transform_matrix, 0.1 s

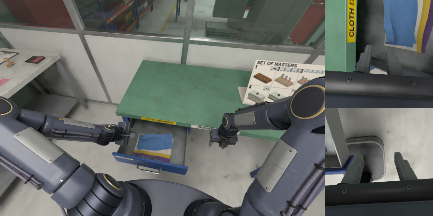R 395 -213 917, 1 0 -100, 0 -100 0, 54. L 402 241 903, 55 -26 -79, -82 0 -57, 24. Base. Head 10 50. Camera 46 11 1586, 63 11 -77, 17 -98 0
right matrix: 1.000 -0.004 0.007 0.395 -0.004 -1.000 0.004 -0.213 0.007 -0.004 -1.000 0.917; gripper: 0.054
left matrix: -0.148 -0.820 0.553 0.402 -0.967 0.002 -0.255 0.241 0.208 -0.573 -0.793 0.903; gripper: 0.024
base: 0.000 0.000 0.000
head: 0.174 0.873

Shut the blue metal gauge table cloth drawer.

right matrix: 1.000 -0.004 0.006 0.396 -0.004 -1.000 0.005 -0.214 0.006 -0.005 -1.000 0.917
left matrix: -0.148 -0.820 0.553 0.403 -0.967 0.002 -0.256 0.240 0.209 -0.572 -0.793 0.903
base: -0.012 -0.020 0.000
